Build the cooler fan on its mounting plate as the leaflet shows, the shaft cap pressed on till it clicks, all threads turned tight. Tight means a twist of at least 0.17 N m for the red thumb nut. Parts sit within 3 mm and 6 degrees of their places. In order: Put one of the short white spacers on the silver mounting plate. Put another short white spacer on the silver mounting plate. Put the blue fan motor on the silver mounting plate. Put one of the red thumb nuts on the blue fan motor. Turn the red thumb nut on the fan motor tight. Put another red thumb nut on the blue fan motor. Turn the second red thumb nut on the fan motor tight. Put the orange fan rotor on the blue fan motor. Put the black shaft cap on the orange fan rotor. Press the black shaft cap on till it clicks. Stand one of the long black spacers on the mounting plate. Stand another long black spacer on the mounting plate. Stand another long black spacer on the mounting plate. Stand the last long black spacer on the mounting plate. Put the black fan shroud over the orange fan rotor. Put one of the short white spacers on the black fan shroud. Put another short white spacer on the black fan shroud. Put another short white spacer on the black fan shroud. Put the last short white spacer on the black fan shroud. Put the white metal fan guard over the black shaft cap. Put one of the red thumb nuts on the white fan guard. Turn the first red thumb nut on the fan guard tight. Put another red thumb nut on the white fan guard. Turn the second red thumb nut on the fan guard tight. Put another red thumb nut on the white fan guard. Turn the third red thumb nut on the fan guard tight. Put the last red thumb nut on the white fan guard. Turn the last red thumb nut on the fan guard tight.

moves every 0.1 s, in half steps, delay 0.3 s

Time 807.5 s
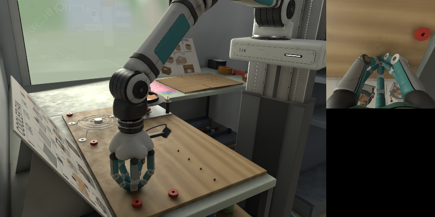C519 R482595392500600500461500408011t500487647i514496647m509512647r492511647l489496646e541471449

R502484525t500508496i489503494m495491494r506491494
R502480551l508502495
R502480579
R501480597t500509495l508503495
R501480606r507490494
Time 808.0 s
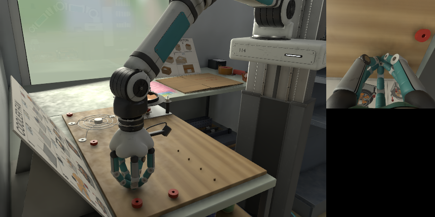C519 R483594395500600500461500408011t500487647i513495647m509512646r492511647l489496646e541466451

R503480610i488504493m494490494
R503480610
R503480608500498498500t500510495i487504493r507489493l509504495
R503480608m494489494
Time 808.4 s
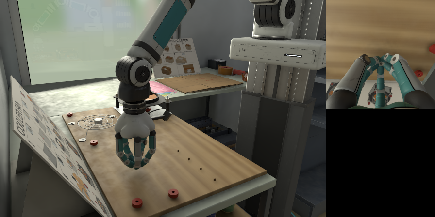C519 R483590415500600500461500408011t500488647i513495647m509512646r492510646l489496646e539452461

R503480608i487504492r508489492
R505480608m494489493
R505480608
R503480608
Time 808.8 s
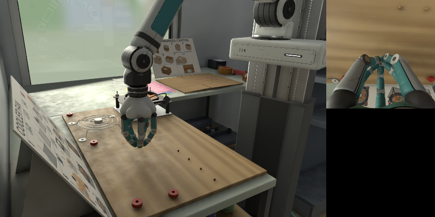C519 R483586438500600499462500407011t500488647i513496647m509512646r492510647l489496646e537442472

R503480608
R503480608
R503480608502498500500
R503480608
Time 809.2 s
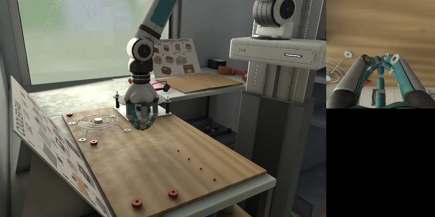C519 R483582461500600499462500407010t500488647i513496647m509512646r493510646l489496646e537434485

R503480606
R503480606t500511494r507489493
R505480606
R503480608
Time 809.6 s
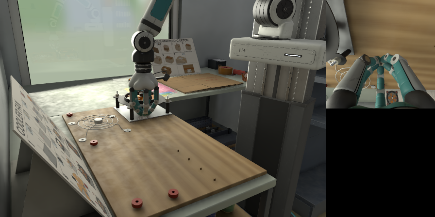C519 R484578481500600500463500407010t500488647i513496647m509512646r493510646l489496646e538430494

R505480606
R503480606
R503480606i486503492l508504495
R505480606500498500500
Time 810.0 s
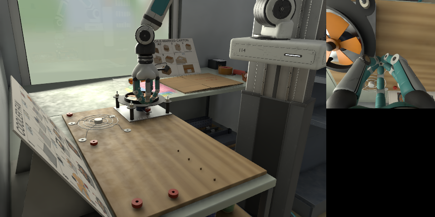C519 R484574504500600500463500407010t500488647i513496647m509512646r492510647l489496646e540426507

R505480608
R503480608
R503482606
R504484604
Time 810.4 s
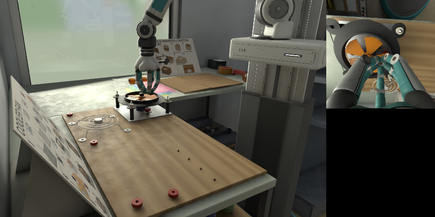C519 R484570530500600499464499407010t500488647i513495647m509512646r492510647l489496646e543424522

R505494594
R503504580
R505516547t499511493m495488493r507488492l507503496
R503520519
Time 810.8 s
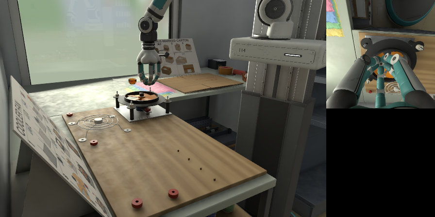C519 R484567550500600499464499407010t500488647i513495647m509512646r492510647l489496646e545425530

R502518502
R500514498
R500508498
hold
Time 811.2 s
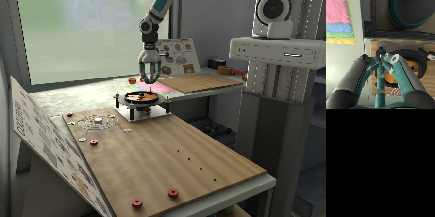C519 R485570562500600499464500407010t500488647i513495647m509511646r492510647l489496646e543429536

hold
hold
hold
hold
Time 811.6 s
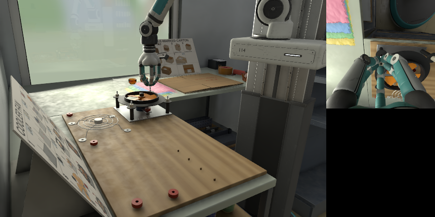C519 R485572561500600500464500407010t500488646i513495647m509511646r492510646l489496646e542429536

R503498496
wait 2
R504498499
hold
R502500498t499512494m493489493r508488492
R502502498
